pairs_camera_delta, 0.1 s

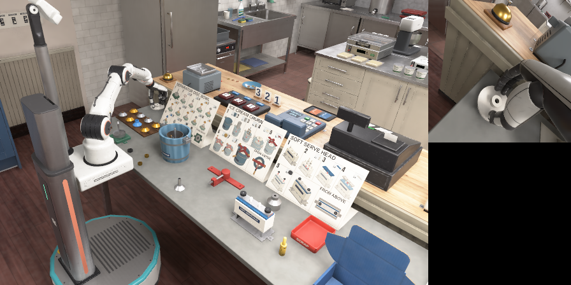R -414 -284 2506, -4 85 53, 60 -40 69, 54, tips 21 29 177, 34 104 178, 9 104 178, -14 57 94, -30 55 85. Base. Camera 1133, 4 -85 -53

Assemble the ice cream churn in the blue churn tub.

position x=+0 y=+1 z=+0 rotation rx=-0.1 ry=+0.0 rz=+0.0 grip=-8 thumb thumb_x=+0 thumb_y=+7 thumb_z=+0 index index_x=+0 index_y=-6 index_z=+0 middle middle_x=+0 middle_y=-5 middle_z=+0 ring ring_x=+0 ring_y=+0 ring_z=+0 little little_x=+0 little_y=+0 little_z=+0 | base forward=+0 left=+0 turn_left=+0.0
